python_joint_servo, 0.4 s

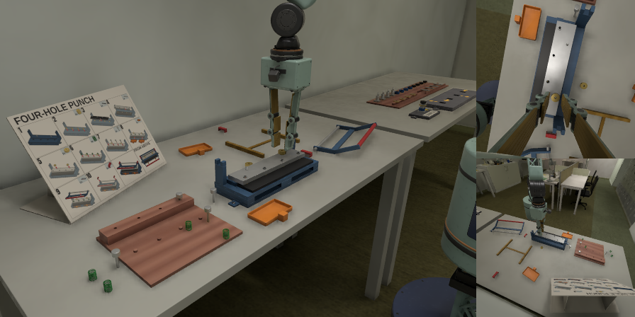R joints 58 30 120 0 30 -63, 368 -541 102, 0 0 -100, 8 -100 0, 33. Torso joints 37. Base. Camera 1211 102 486, -66 -65 -39, -70 71 0
arm.servo_j([1.014, 0.522, 2.096, 0.005, 0.520, -1.100])
arm.gripper.move(0.033)
torso.move(0.037)
base.move(0.000, 0.000, 0.000)

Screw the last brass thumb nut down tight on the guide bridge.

arm.servo_j([1.019, 0.546, 2.009, 0.007, 0.582, -1.427])
arm.gripper.move(0.039)
